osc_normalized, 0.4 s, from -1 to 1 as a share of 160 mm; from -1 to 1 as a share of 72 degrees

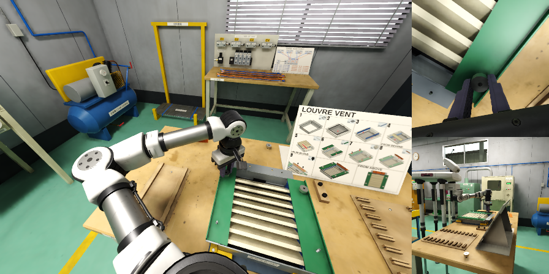R 616 -78 83, 1 0 -100, -53 85 -1, 24. Base. Head 0 39. Camera 256 0 549, 78 0 -63, 0 -100 0

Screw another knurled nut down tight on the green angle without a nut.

[-0.003, -0.005, 0.000, 0.005, 0.000, -0.558, 1.00, 0.000, 0.000, 0.000, 0.000, 0.000]
